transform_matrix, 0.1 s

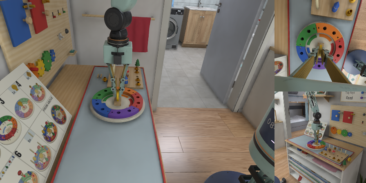R 699 -314 89, 0 0 -100, -100 0 0, 8. Base. Camera 669 435 557, -7 -85 -52, -100 5 6
matrix: 0.000 -1.000 0.003 0.699 -1.000 0.000 0.003 -0.314 -0.003 -0.003 -1.000 0.089; gripper: 0.008
base: 0.000 0.000 0.000

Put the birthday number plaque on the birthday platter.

matrix: 0.000 -1.000 0.003 0.699 -1.000 0.000 0.003 -0.314 -0.003 -0.003 -1.000 0.088; gripper: 0.022
